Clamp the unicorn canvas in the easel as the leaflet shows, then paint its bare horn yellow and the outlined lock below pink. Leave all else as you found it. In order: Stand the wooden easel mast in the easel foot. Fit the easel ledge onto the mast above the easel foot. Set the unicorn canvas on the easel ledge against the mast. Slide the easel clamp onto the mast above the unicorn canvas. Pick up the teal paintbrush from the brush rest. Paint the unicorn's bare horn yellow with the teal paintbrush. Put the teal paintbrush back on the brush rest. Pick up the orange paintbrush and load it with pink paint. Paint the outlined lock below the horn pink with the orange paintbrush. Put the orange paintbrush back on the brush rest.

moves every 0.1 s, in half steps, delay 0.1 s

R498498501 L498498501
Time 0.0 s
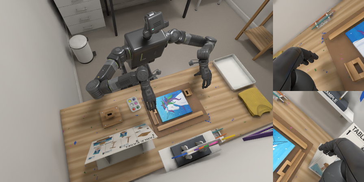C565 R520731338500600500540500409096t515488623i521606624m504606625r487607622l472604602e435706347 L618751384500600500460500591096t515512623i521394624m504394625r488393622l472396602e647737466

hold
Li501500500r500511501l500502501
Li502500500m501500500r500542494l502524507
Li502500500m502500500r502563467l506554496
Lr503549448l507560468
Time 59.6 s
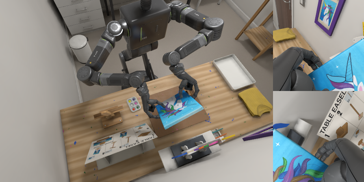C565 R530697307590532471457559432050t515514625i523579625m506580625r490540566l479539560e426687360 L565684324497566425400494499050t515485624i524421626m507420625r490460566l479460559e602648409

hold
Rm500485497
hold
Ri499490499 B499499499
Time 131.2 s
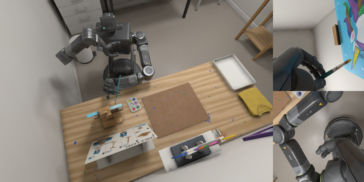C565 R466697419582533547477594474073t515503624i524590626m506590625r490541566l479540559e374707413 L467705341574455450564570531004t515463625i523444625m506444625r490457556l478458551e519749403

L468510494498500501500e465500496
L462514488
L477508486
L499504487
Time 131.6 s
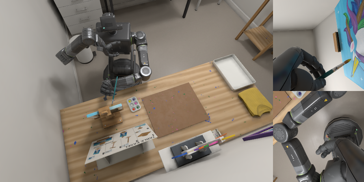C565 R466697419582533547477594474073t515503624i524590626m506590625r490541566l479540559e374707413 L461707339574455451564571531004t515463625i523444625m506444625r490457556l478458551e514749402

L511498491
L515494498
L517488501
L519486505
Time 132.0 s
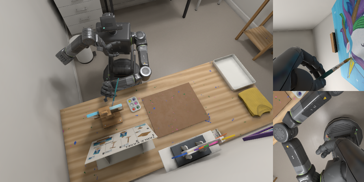C565 R466697419582533547477594474073t515503624i524590626m506590625r490541566l479540559e374707413 L463707338574455451564571531004t515463625i523444625m506444625r490457556l478458551e514749402

L520486506
L520488506
L520486506
L520486506
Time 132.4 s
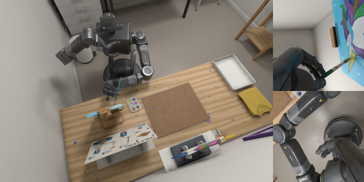C565 R466697419582533547477594474073t515503624i524590626m506590625r490541566l479540559e374707413 L467705338574455450564571531004t515463625i523444625m506444625r490457556l478458551e518748403

L522486505
L514488508
L503492510
L495494515
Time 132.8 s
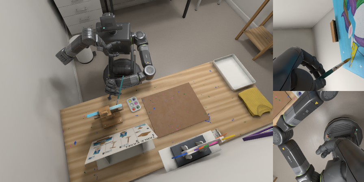C565 R466697419582533547477594474073t515503624i524590626m506590625r490541566l479540559e374707413 L470703339574455450564571531004t515463625i523444625m506444625r490457556l478458551e521748403

L496494516
L498492515
hold
hold
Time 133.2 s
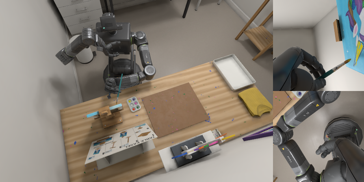C565 R466697419582533547477594474073t515503624i524590626m506590625r490541566l479540559e374707413 L469702342574455450564571531004t515463625i523444625m506444625r490457556l478458551e522748403

hold
L510500524503504498500e525494503
L524502547510508497500
L545506555517510497500
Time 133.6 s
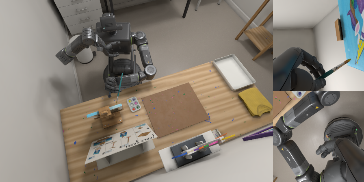C565 R466697419582532547477594474073t515503624i524590626m506590625r490541566l479540559e374707413 L470703344573455448565570531004t515463625i523444625m506444625r490457556l478458551e523747404

L560512545522510498500
L565520531524506502500
L558522519526500505500e554504523
L536526506528490511500e513502506
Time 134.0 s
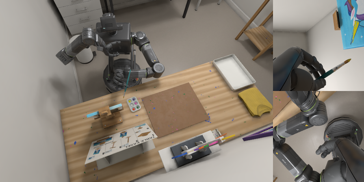C565 R466697419582533547477594474073t515503624i524590626m506590625r490541566l479540559e374708413 L482706352570464438567564538004t515463625i523444625m506444625r490457556l478458551e538748409

L515524498524482513500
L501516497515486510500t500490497m500503499
L500504500507494503500
L501498502
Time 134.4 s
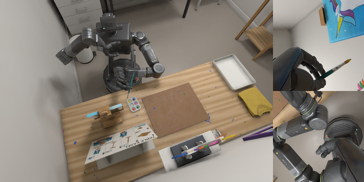C565 R466697419582532547477594474073t515503624i524590626m506590625r490541566l479540559e374708413 L485711352577478440559562552004t515463625i523444625m506443625r490457556l478458551e538749409

hold
hold
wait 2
L498496504
hold
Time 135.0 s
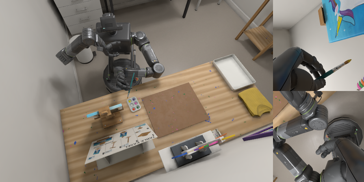C565 R466697419582533547477594474073t515503624i524590626m506590625r490541566l479540559e374708413 L486711351577478440559562552004t514463625i523444625m506443626r490457556l478458551e538749409

hold
hold
R499496503 L499496503
R500486507e505494501 L499484505e490524506
R499468510497500499500e510482505 L498464508498500501500e477542516
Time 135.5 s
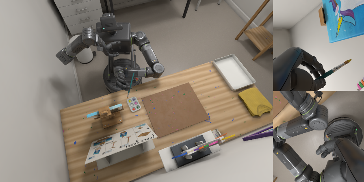C565 R466697419582533547477594474073t515503624i524590626m506590625r490541566l479540559e374707413 L485711352577478440559562552004t514463625i523444625m506443626r490457556l478458551e538749408

R500450512e513466511 L499446510e467542527
R501440509e514458515 L500438507497500499500e460530531
R500444504e514458515 L500442504e463516532
R499454498e508462514 L500454500e468504531
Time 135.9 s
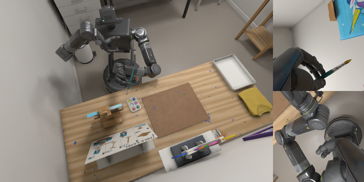C565 R466686421582533546478594473073t515503624i524590626m506590625r490541566l479540559e376701415 L485699353577477440558563551004t514463625i523444625m506443626r490457556l478458551e532756413

R500458496e506462513 L499460498e470496532
R499458498e506460513 L499460498e469494533
R499458498e506462513 L499460498e462500534
R499466498e505468511 L499468498502500499500e457504538
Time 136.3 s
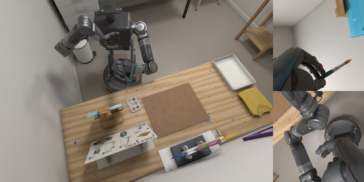C565 R466678420582533546478594473073t515503624i524590626m506590625r490541566l479540559e378693418 L485691353577477440559563552004t514463625i523444625m506443626r490457556l478458551e525756419

R500482496503500501500e501482506 L498486497e456516539
R500496496e503496501 L498498497e466520528
L501504497t502490497i500504499m500504498e481516511
L503498501500500500500e496506500
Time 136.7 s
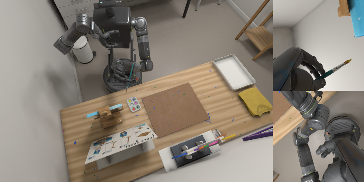C565 R466675419582532547477594475073t515503624i524590626m506590625r490541566l479540559e378688420 L485689352577478440559562552004t514463625i523444625m506443626r490457556l478458551e517758426

Le501498497
hold
L498502504501500502500
L495534496514504503500e514496501
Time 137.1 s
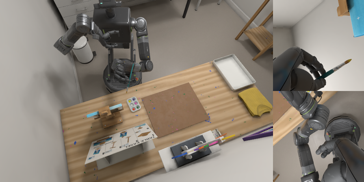C565 R466675419582532547477594475073t515503624i524590626m506590625r490541566l479540559e378689420 L485689352577478440559562552004t515463625i524444626m506443625r490457556l478458551e517759426

L492572491526508508500e519506507
L498592492532508511500e515520517
L502598496536506513500
L508596502536504513500
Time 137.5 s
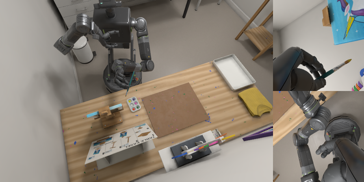C565 R466675419582532547477594475073t515503624i524590626m506590625r490541566l479540559e378689420 L485704350575493434558555560004t515463625i524444626m506443625r490457556l478458551e519761428

L510598505536504513500
L512596509533502513500
L515598510533498513500e505528527
L516594511535496511500
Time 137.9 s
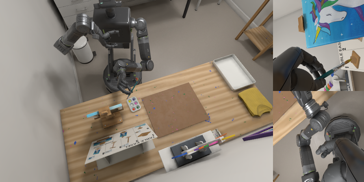C565 R466675419582533547477594475073t515503624i524590626m506590625r490541566l479540559e378689420 L487726350573517434555544571004t515463625i524444626m506443625r490457556l478458551e520768434

L517594513535494511500
L516592514535492511500
L516590514537492510500
L513588513536492509500
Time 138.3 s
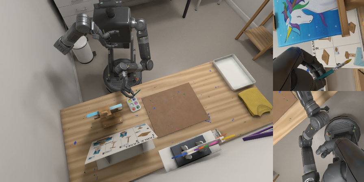C565 R466675419582533547477594475073t515503624i524590626m506590625r490541566l479540559e378689420 L490746353574538444548529583004t515463625i524444626m506443625r490457556l478458551e519773440

L511584514533492508500e502508508
L506554510522494505500e507500500
Le507496496
hold
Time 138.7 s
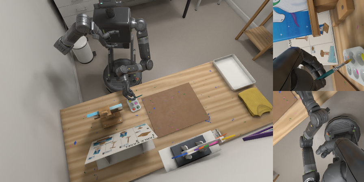C565 R466675419582533547477594475073t515503624i524590626m506590625r490541566l479540559e378689420 L492761355574551456543515589004t515463625i524444626m506443625r490457556l478458551e519776442

hold
L500514500502500503500
L502528499504502507500
L502534499506502506500
L500526500
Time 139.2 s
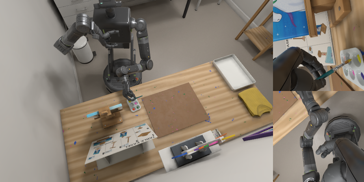C565 R466675419582533547477594475073t515503624i524590626m506590625r490541566l479540559e379689420 L492764355572553456543514589004t515463625i524444626m506443625r490457556l478458551e520776443

L501518502
L505512501
hold
L503500501
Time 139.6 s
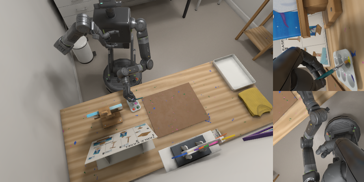C565 R466675419582532547477594475073t515503624i524590626m506590625r490541566l479540559e379689420 L493769355572555457544513589004t515463625i524444626m506443625r490457556l478458551e520778445

hold
hold
R500500504 L497478502498500501500
R503500505499500498500e489494505 L490456503496500500500
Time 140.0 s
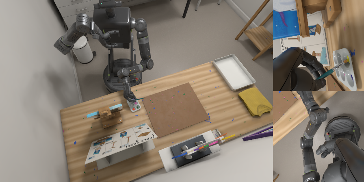C565 R466675419582533547477594475073t515503624i524590626m506590625r490541566l479540559e379689420 L493769355572555457544513589004t515463625i524444626m506443625r490457556l478458551e521778445

R503500505e488490507 L475438506489500497500e489480474
Re490490506 L460432511480498494500e494472466
R500498504 L447430513471496492500e484474465
R502498503 L440432513469496491500e467482473
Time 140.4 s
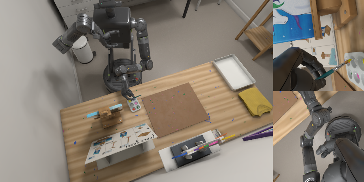C565 R466675419582532547478594474073t515503624i524590626m506590625r490541566l479540559e377687421 L489759355573550453544519588004t515463625i524444626m506443625r490457556l478458551e519774440

R505500504501500497500 L435432512466496490500e456486478
L434432510462496488500e457484479
R502500503501502497500 L435434509462498488500
R501498502 L440436506462500488500
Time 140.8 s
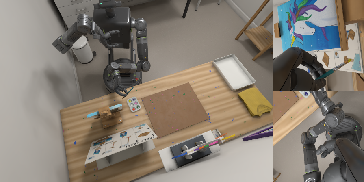C565 R467675420583531547479594475073t515503624i524590626m506590625r490541566l479540559e377688421 L476744357577533445543537583004t515463625i524444626m506443625r490457556l478458551e512771435

R503498501 L447436502462500488500
R503498501499500498500 L452440499464500487500
L459442494464500487500
R501498502501500497500 L463442492461500486500
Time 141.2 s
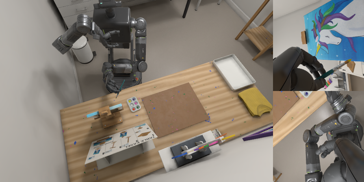C565 R467675419583530546480595475073t515503624i524590626m506590625r490541566l479540559e377688421 L465731357579511440547553571004t515463625i524444626m506443625r490457556l478458551e505766431

L472446489463500485500e494468475
R501498502499500498500 L477450486463502485500
R502500503 L487452482465502484500
R500500504499502498500 L494454478465502484500
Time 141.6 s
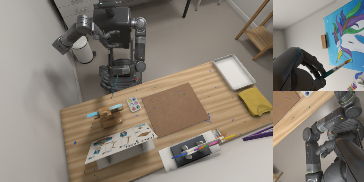C565 R467675419584529546481595475073t515503624i524590626m506590625r490541566l479540559e376688420 L458719354579487440553564556004t515463625i524444626m506443625r490457556l478458551e503760426

R499502505499502498500 L502454473465500484500
R498502504 L510460466466500486500
R499504505499500498500 L515472456471500487500
R497504507 L523482449478502490500
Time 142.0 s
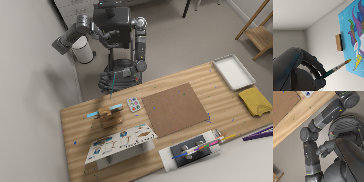C565 R467676420585528545482595474073t515503624i524590626m506590625r490541566l479540559e375689420 L458710349576464446560570539004t515463625i524444626m506443625r490457556l478458551e504754422

R499502505 L517490466487502494500
L507494489
hold
L502498503500500500500
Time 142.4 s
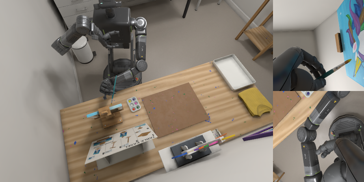C565 R467677420585528545483595474073t515503624i524590626m506590625r490541566l479540559e374690420 L460707342574454450564570531004t515463625i524444626m506443625r490457556l478458551e505750420

hold
hold
L501498502
R502498503 L501498502
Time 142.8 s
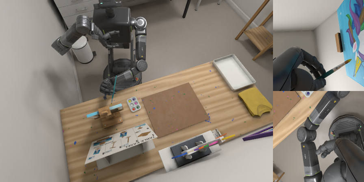C565 R467677420585528545483595474073t515503624i524590626m506590625r490541566l479540559e374690420 L461708342574454450564570531004t515463625i524444626m506443625r490457556l478458551e505750420

hold
L502498503
Li498505498
hold
L501498502
L503500493
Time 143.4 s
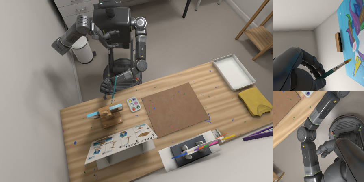C565 R467677420585528545483595474073t515503624i524590626m506590625r490541566l479540559e374690420 L461708342574454450564570531004t515463625i523444625m506443625r490457556l478458551e505750420

L507506481501498502500
L511506479
L512500486
L513492494
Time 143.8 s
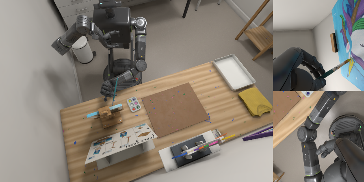C565 R467677420585528545483595474073t515503624i524590626m506590625r490541566l479540559e374690420 L462709338574455450563571532004t515463625i523444625m506443625r490457556l478458551e504749420

L516488500
L516488504
L518488506
L518488506
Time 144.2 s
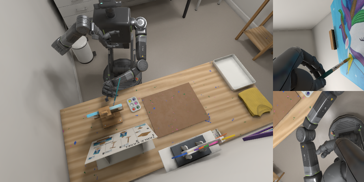C565 R467677420585528545483595474073t515503624i524590626m506590625r490541566l479540559e374690420 L465707338574455450563571532004t515463625i523444625m506443625r490457556l478458551e506749420

L519488505
L512490509
L505494511
R501498502 L497494514e504496500
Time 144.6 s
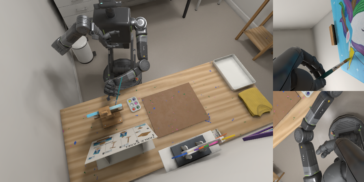C565 R467677420585528545483595474073t515503624i524590626m506590625r490541566l479540559e374690420 L468706339574455450563571532004t515463625i523444625m506443625r490457556l478458551e510749420

L496494516
L487496513
L471508502
L466510495
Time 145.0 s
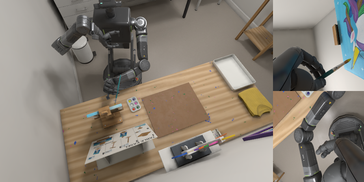C565 R467677420585528545482595474073t515503624i524590626m506590625r490541566l479540559e374690420 L466705341574455450563571532004t515463625i523444625m506443625r490457556l478458551e510749420

L479506496
hold
hold
hold
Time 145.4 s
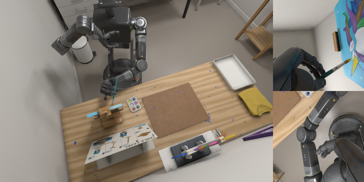C565 R467677420585528545483595474073t515503624i524590626m506590625r490541566l479540559e374690420 L462707340574455451563571532004t515463625i523444625m506443625r490457556l478458551e505749420

hold
hold
L502500496
L505502490501500497500
L507500489
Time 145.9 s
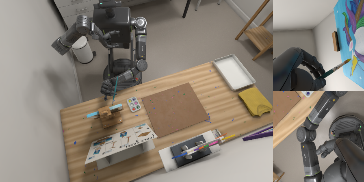C565 R467676420585528545483595474073t515503624i524590626m506590625r490541566l479540559e374690420 L462707339574455450563570532004t515463625i523444625m506443625r490457556l478458551e505749420

L510496494
L514490501
L519488505
L522486505
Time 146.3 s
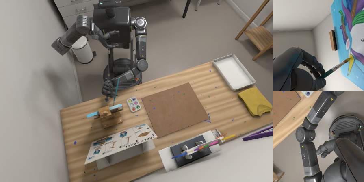C565 R467677420585528545483595474073t515503624i524590626m506590625r490541566l479540559e374690420 L464707338574455450564570532004t515463625i523444625m506443625r490457556l478458551e506748419

L522488505
L522488505
L519488507498500501500
L509490511
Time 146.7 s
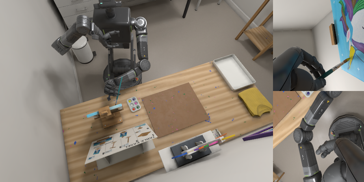C565 R467677420585528545483595474073t515503624i524590626m506590625r490541566l479540559e374690420 L469705339574455450564570532004t515463625i523444625m506443625r490457556l478458551e511748420

L500492512
L497494514
L498492515
L500494512
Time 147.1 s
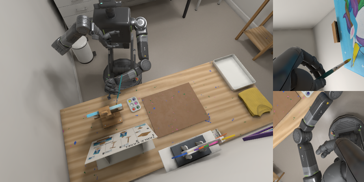C565 R467677420585528545483595474073t515503624i524590626m506590625r490541566l479540559e374690420 L469703341574455450564570531004t515463625i523444625m506443625r490457556l478458551e512749420

hold
hold
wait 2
Lt500490497i500504499
L499496503
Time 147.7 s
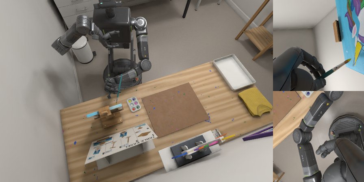C565 R467677420585528545483595474073t515503624i524590626m506590625r490541566l479540559e374690420 L469703342574455451564570531004t515463625i523444625m506443625r490457556l478458551e513749420

hold
L499496503
hold
hold
L500502496
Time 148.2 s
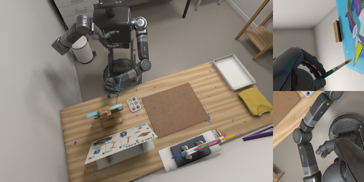C565 R467677420585528545483595474073t515503624i524590626m506590625r490541566l479540559e374690420 L469703342574455450564570531004t515463625i524443626m506443625r490457556l478458551e512749420

L500504488500502500500
L504504488
L508498493
L513492499
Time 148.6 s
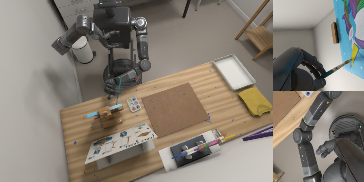C565 R467677420585528545483595474073t515503624i524590626m506590625r490541566l479540559e374690420 L469704339574455450564570531004t515462625i524443626m506443625r490457556l478458551e512749420

L515490502
L516488504
L515488505
L515488505
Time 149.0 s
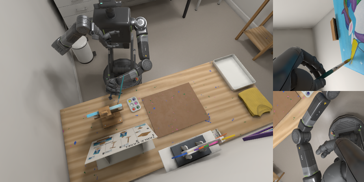C565 R467676420585528545483595474073t515503624i524590626m506590625r490541566l479540559e374690420 L472702340574455450564570531004t515462625i524443626m506443625r490457556l478458551e515748420

L513488506
L505490509
L500494512
L497494514
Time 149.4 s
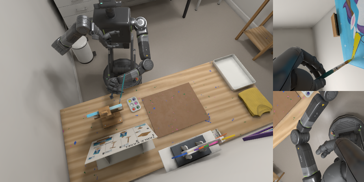C565 R467677420585528545482595474073t515503624i524590626m506590625r490541566l479540559e374690420 L474701340574455450564570531004t515462625i524443626m506443625r490457556l478458551e517748420

L497496514
L486506508e489498497
L473520502
L461528498
